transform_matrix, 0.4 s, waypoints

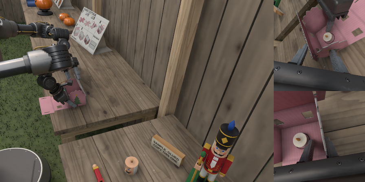R 477 6 17, 57 12 -81, 22 -98 1, 31. L 490 126 101, 27 -66 -70, -70 36 -61, 61. Base. Camera 513 -1007 819, 25 78 -57, 97 -24 10
right matrix: 0.793 0.221 0.568 0.477 0.184 -0.975 0.122 0.006 0.581 0.008 -0.814 0.017; gripper: 0.031
left matrix: -0.657 -0.703 0.272 0.490 -0.658 0.359 -0.662 0.126 0.368 -0.614 -0.699 0.101; gripper: 0.061
base: 0.000 0.000 0.000

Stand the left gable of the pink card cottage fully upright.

right matrix: 0.798 0.221 0.560 0.478 0.192 -0.975 0.111 0.007 0.571 0.019 -0.821 0.009
left matrix: -0.655 -0.702 0.280 0.483 -0.666 0.360 -0.654 0.124 0.358 -0.615 -0.703 0.095; gripper: 0.060
